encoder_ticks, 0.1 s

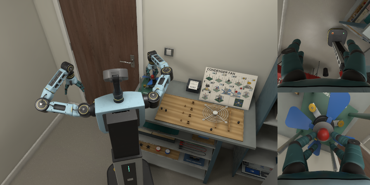R joints 99 42 -103 57 -81 87 108, 595 -349 148, 0 0 -100, 6 100 0, 34, tips 19 -25 131, 19 25 131, -19 25 131, -19 -25 131. L joints 126 80 -91 121 -65 115 -43, 339 322 313, 0 0 -100, 0 -100 0, 112, tips 19 66 131, 19 -66 131, -19 -66 131, -19 66 131. Torso joints 732. Base. Camera -994 19 1457, 72 -11 -69, -18 -98 -4
3174,2525,874,2701,1130,3043,3275,34,19,-25,131,19,25,131,-19,25,131,-19,-25,131,3481,2957,1009,3426,1304,3358,1555,112,19,66,131,19,-66,131,-19,-66,131,-19,66,131,732,0,0,2048

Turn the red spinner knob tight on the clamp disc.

3166,2529,893,2731,1116,3047,2871,34,19,-25,131,19,25,131,-19,25,131,-19,-25,131,3481,2957,1009,3426,1304,3358,1555,112,19,66,131,19,-66,131,-19,-66,131,-19,66,131,732,0,0,2048
